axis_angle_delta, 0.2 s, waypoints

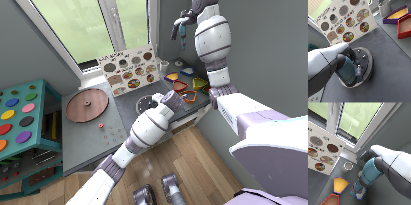R 808 -437 323, -1 0 -100, 100 0 -1, 119, tips 21 -14 152, 30 130 154, 6 130 155. L 537 -193 49, -1 2 -100, -96 -28 0, 2, tips 24 -41 133, 27 -73 136, 9 -54 86. Base. Head -22 56. Camera 202 -26 673, 51 -20 -83, -37 -93 0

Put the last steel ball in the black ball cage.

right position: 0.0 0.0 0.0; thumb: 0.0 0.0 0.0
left position: 0.0 0.1 -0.4; gripper: 0.0; thumb: -0.1 -0.2 -0.1; index: 0.0 0.2 -0.1; middle: 0.0 0.0 0.0
base: 0.0 0.0 0.0
head: 0.2 0.0
